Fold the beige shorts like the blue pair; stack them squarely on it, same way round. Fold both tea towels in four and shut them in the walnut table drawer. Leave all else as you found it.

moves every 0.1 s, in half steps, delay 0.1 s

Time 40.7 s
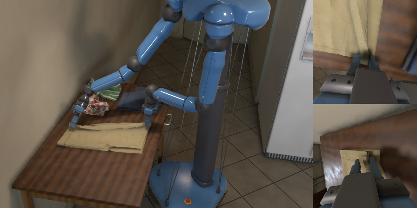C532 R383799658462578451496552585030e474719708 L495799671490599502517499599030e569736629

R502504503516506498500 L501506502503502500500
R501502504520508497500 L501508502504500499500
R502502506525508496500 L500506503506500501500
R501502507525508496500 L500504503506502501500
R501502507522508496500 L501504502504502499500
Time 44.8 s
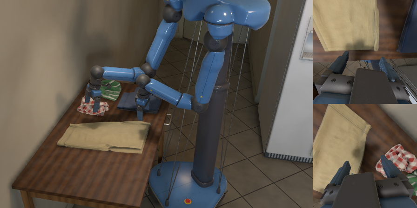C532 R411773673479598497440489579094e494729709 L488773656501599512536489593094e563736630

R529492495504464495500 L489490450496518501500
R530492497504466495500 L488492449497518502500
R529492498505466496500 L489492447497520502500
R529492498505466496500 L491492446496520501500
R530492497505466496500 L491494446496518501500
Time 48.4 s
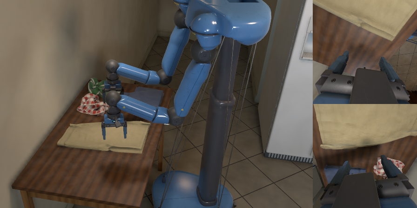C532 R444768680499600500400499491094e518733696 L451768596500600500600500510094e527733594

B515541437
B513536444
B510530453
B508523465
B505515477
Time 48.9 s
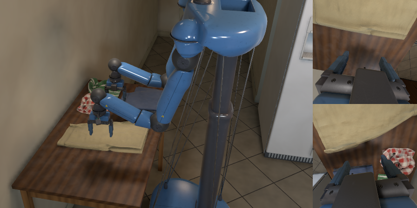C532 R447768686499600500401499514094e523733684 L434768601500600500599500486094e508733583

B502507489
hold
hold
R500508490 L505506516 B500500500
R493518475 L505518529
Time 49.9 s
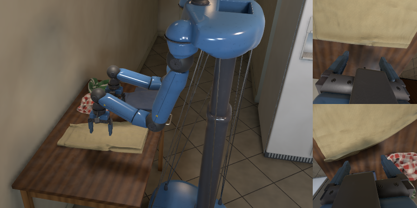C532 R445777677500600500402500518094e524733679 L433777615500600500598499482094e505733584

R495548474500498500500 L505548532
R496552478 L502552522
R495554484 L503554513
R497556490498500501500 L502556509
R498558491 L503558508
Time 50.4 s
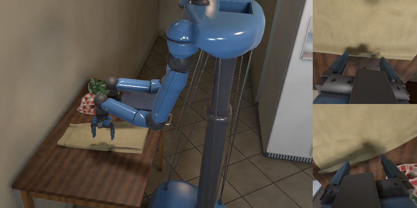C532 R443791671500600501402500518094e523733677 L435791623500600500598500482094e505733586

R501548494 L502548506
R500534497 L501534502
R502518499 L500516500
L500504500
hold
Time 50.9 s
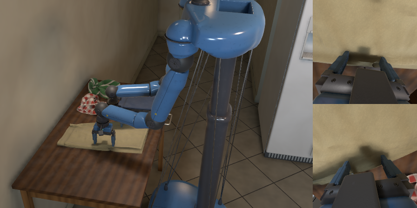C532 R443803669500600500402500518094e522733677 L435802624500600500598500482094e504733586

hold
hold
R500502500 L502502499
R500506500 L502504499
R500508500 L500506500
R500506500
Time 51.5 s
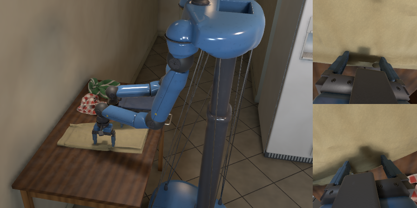C532 R443803669499600500402499518094e522733677 L435803624500600500598500482094e505733586

R500506500 L500502500
R500508500 L500502500
R500506500 L500504500
R500504500
L500502500
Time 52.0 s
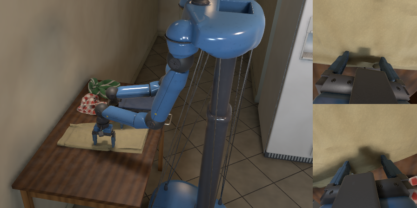C532 R443805669499600500402500518094e522733677 L435804624500600500598500482094e504732586

R500504500 L500504500
L500504500
L498504501
R500506500
L500504500
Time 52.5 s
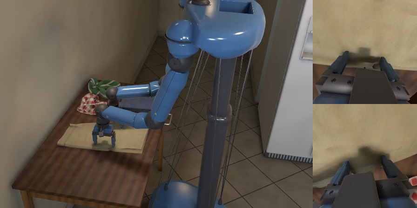C532 R443805669500600500402500518094e522733677 L435805624500600500598500482094e504732587

hold
hold
L500504500
L500506500
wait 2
L500506500
hold
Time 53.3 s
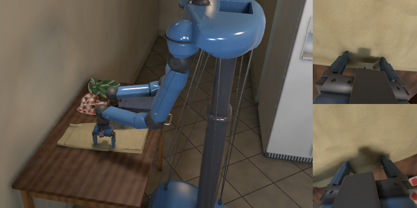C532 R443805669500600500402500518094e521733677 L435805624500600500598500482094e504732587

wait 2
R500506500500500500490 L500506500500500500490
R500506500500500500490 L500506500500500500490
R500508500500500500490 L500506500500500500490
hold
R500506500 L500508500500500500490
R501506502500500500490 L499508498500500500490
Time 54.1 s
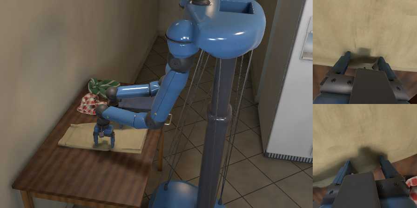C532 R443805669500600500402500518084e521732677 L435805624500600500598500482081e504732587

R501506502500500500490 L499508498500500500490
R500508500500500500494
L502506499499500498497
hold
R500506500 L500508500
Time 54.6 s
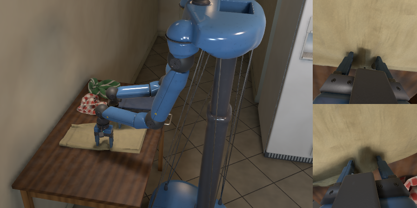C532 R443805669500600500402500518069e521733677 L435805624500600500598500483069e504732587

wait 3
L500508500500500500500
R500508500500500500490 L500508500500500500490
R500508500500500500490 L500508500500500500490
R500506500500500500490 L500508500500500500490
hold
R500508500500500500490 L499506498500500500490
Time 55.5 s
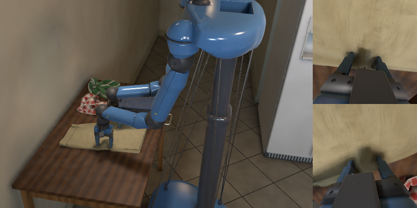C532 R443805669499600500402499518063e521733677 L435805624500600500598500483060e504732587

R501508502500500500490 L500506497500500500490
R501508502499500498490 L502508499500500500493
R501506502499500498490
R500506500500500500490
R500508500
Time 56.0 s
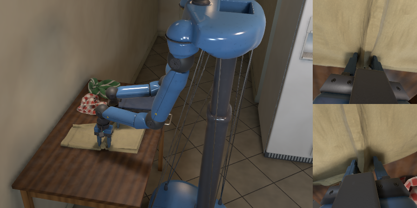C532 R443805669500600499402500518050e521732677 L435805624500600500598500483044e504732586

hold
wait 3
R501508502502500499503
hold
hold
R500508500500500500497
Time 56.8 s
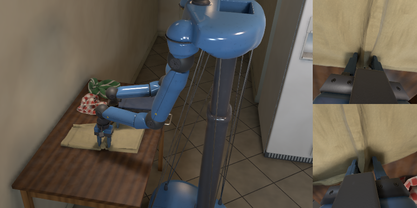C532 R443805669500600500402500518046e521732677 L435805624500600500598500483044e504732586

hold
hold
R501508502499500498509
hold
hold
R501508502500500500490 L500508500499500498490
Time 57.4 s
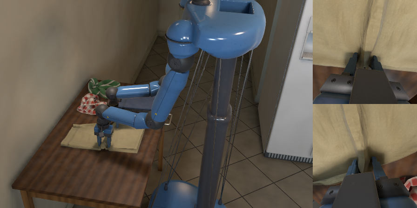C532 R443805669500600499402500518043e521732677 L435805624500600500598500483044e504732586

R501508502500500500490 L500508500499500498490
R501508502502500499490 L500508500500500500490
R501506502502500499490
R500508500500500500490 L499508498500500500490
R500508500500500500490 L499508498500500500490
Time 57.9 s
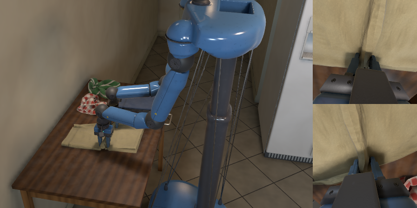C532 R443805669500600500402500518035e521732677 L435805624500600500598500483035e504732587

R501508502500500500490 L500508500500500500490
R501508502500500500490
R501508502502500499492
L500510497499502498492
hold
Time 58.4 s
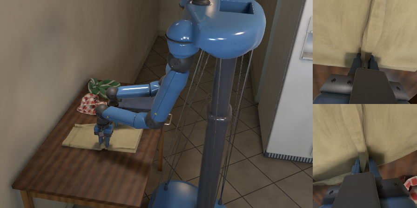C532 R443805669499600500402499518026e521733677 L435805624500600500599500483026e504732587

L502508499500500500500
R498502501 L498502501
L497502500
hold
hold
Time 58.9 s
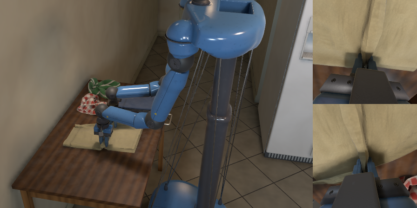C532 R443805669500600500402500517019e521733677 L435805624500600500598500482019e504732587

hold
R500504500500500500491 L500504500500500500491
R500504500500500500491 L500504500500500500491
R500504500500500500491 L500504500499500498491
R500506500500500500493 L500506500
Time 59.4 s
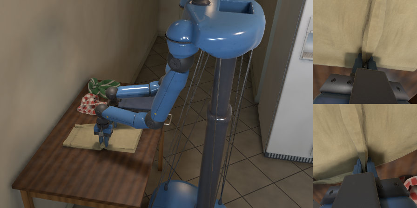C532 R443805669499600500402499517014e521733677 L435805624500600500598500482018e504732587

R500506500500500500493 L502508499500500500493
R500506500500500500493 L502506499500500500493
L502506499500502500493
hold
R501508502502500499494 L502506499500500497494
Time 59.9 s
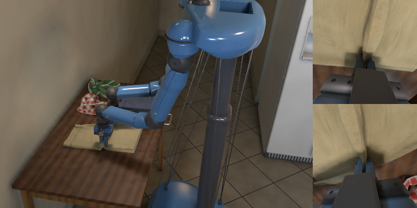C532 R443805669499600500402499518011e522733677 L435805624499600500598501482012e504732587

R501508502502500499494 L502506499500500497494
R501508502499500498494 L500506497499500498494
hold
L500506500
R501506502
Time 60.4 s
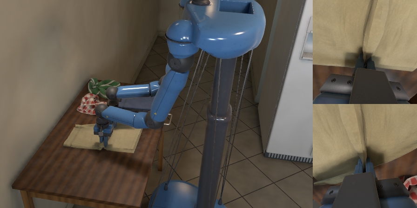C532 R443805669499600500402499518011e521733677 L435805624500600500598500482012e504732587

hold
R501508502
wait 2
R500500503 L502498499
R500490503 L502488499
R501478502 L499478498
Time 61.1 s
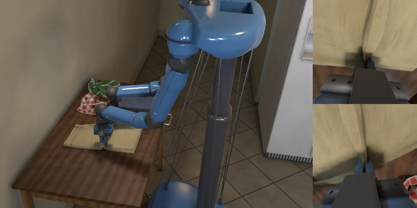C532 R443804669499600500402499518010e522733677 L435804624500600500598500482012e504732587

R501468502 L499466498
R501464502 L502462499
R501462502502500499500 L502462499
R501462502 L502462499
R500462500 L502462499
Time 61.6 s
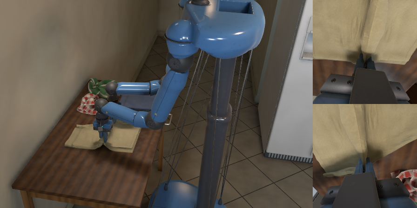C532 R443797669500600500402500517009e522733677 L435797624500600500598500482012e505733586

R500464500 L502464499
R501466502 L499466498
R501472502 L499470498
R501480502 L502478499
R501488502 L502490499
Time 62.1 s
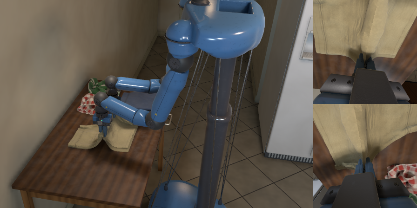C532 R443786670500600500402500517009e522733677 L435786624500600500598500482011e505733586

hold
R498500501
hold
hold
R501488502501500502500 L500486500502500503500
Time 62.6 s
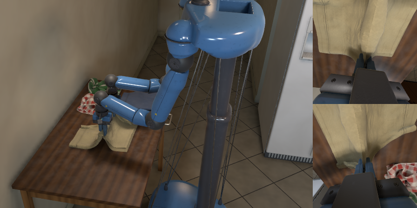C532 R443785670500600500402500517009e522733677 L435785624500600500598500482011e505733586

R502474499502500506500 L500472500502500506500
R503460498502500509500 L502460499502500509500
R502450499501502512500 L503450500503500513500
R500446500503502513500 L501446502501500514500
R502446499503500513500 L500446500501500514500
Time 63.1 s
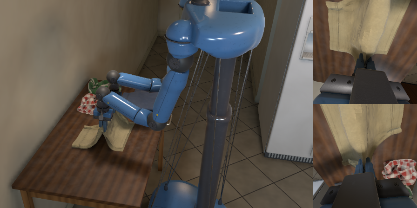C532 R443777669494600501402493518009e525733677 L435776624493600502598507482011e507733585

R499446498503500513500 L498444501503500513500
R497444500503500513500 L498444501503500513500
R497444500501500514500 L496444501502500516500
R497444500502500516500 L496444501504500518500
R496444501504500518500 L496444501504500518500
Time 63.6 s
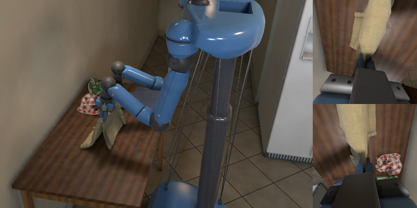C532 R442761669480598503404480518009e527734677 L434761624480598504596520483011e510734584

R496444501504500518500 L496444501504500518500
R496446501504500518500 L496444501502500519500
R496446501504500518500 L496444501502500519500
R496444501504500518500 L496444501504500518500
R496444501502500516500 L496446501504500518500
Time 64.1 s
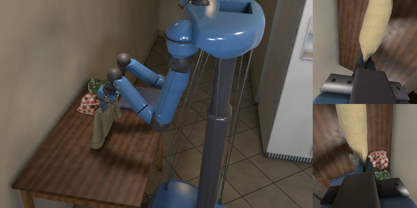C532 R441746669464593507408463517009e529734676 L433745625464593507592537484011e511734585

R496454501503500513500 L497456500501500514500
R497468500502500509500 L497468500500500510500
R500484500501500504500 L498482501502500506500
hold
R500500500
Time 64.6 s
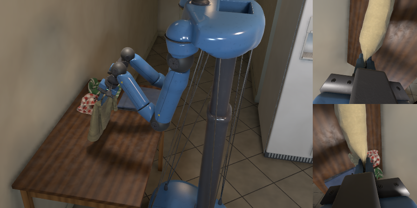C532 R440735669455589508413454516009e528734676 L432735625454588509587547484011e510734585

hold
hold
hold
hold
hold
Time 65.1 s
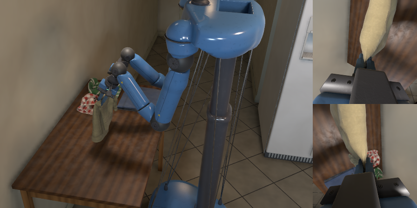C532 R440735669455589508413454516009e528734676 L432735625454588509587547485011e510734585

hold
hold
hold
hold
hold
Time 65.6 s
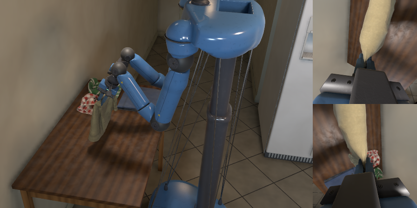C532 R440735669455589508413454516009e528734676 L432735625454588509587547485011e510734585

hold
hold
hold
hold
hold
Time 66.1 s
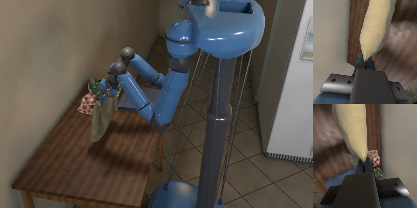C532 R440735669455589508413454516009e528734676 L432735625454588509587547485011e510734585

hold
hold
hold
hold
hold
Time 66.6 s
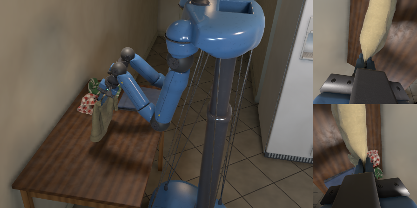C532 R440735669455589508413454516009e528734676 L432735625454588509587547485011e510734585

hold
hold
hold
hold
hold
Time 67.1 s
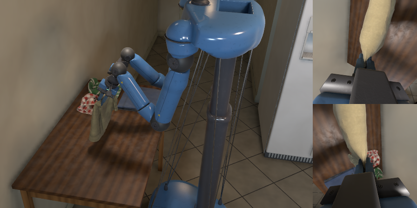C532 R440735669455589508413454516009e528734676 L432735625454588509587547485011e510734585

hold
hold
hold
hold
hold
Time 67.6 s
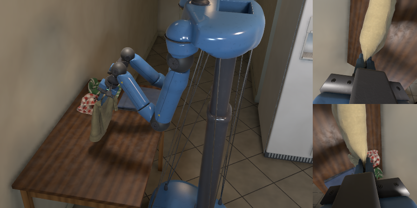C532 R440735669455589508413454516009e528734676 L432735625454588509587547485011e510734585

hold
hold
hold
hold
hold
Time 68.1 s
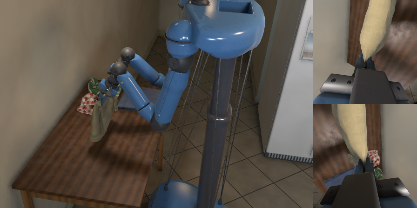C532 R440735669455589508413454516009e528734676 L432735625454588509587547485011e510734585

hold
hold
hold
hold
hold
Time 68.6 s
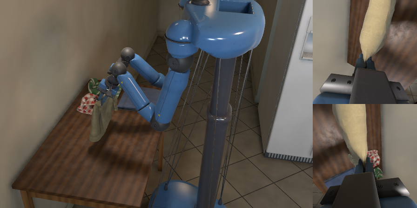C532 R440735669455589508413454516009e528734676 L432735625454588509587547485011e510734585

B500499500
B498496500
B496491500
L502498503500500503500 B494485500
L504496505 B492481500
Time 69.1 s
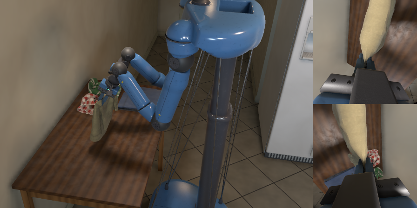C532 R441736671455589509413454516009e529734677 L433735626454588509587547485011e512734587

B489477500
B488473500
B487469501
B485465501
B483462500
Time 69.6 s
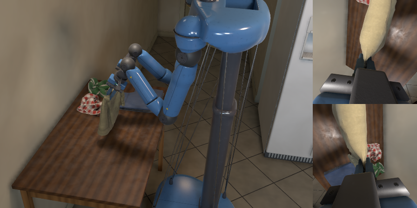C532 R451735685455589508413454515009e537734690 L443735640453588509587547485011e520734599

B482460500
B482458500
B481455501
B480453501
B479452500
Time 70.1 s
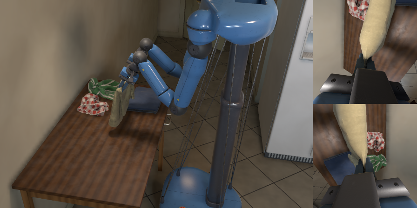C532 R465735706455589508413454515009e551734711 L457735662453588509587547485011e535734620

B479452500
B479452501
B479452501
B479453500
B480455500
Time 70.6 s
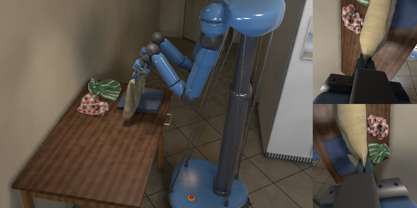C532 R482735731454589508413454515009e568734735 L474735686453588509587547485011e551734644

B481457500
B482458501
B483460501
B484464500
B486468500
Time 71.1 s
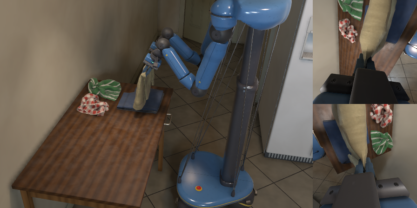C532 R496735752454589508413454515009e582734757 L489735707453588508587547485011e566734666

B488471500
B489475500
B491479500
B493484500
B495489500
